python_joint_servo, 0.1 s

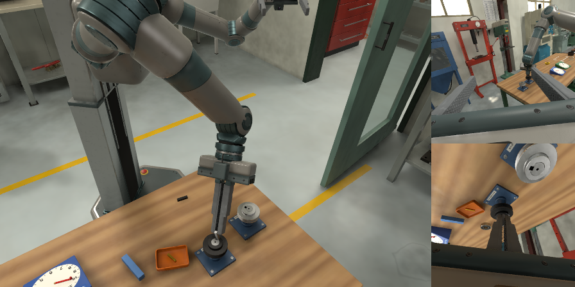R joints -45 134 6 117 -104 68 -13, 481 -590 95, -3 -60 -80, 95 -26 16, 5. L joints 54 32 -21 111 -74 62 -25, 595 55 412, 14 -99 -7, -99 -14 -2, 128. Torso joints 711. Camera 542 -1025 716, -12 76 -64, 99 16 1
right.servo_j([-0.780, 2.336, 0.113, 2.034, -1.814, 1.178, -0.232])
right.gripper.move(0.005)
left.servo_j([0.934, 0.566, -0.372, 1.937, -1.289, 1.073, -0.435])
left.gripper.move(0.128)
torso.move(0.711)

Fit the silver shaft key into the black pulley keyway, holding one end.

right.servo_j([-0.773, 2.329, 0.105, 2.035, -1.818, 1.176, -0.237])
right.gripper.move(0.000)
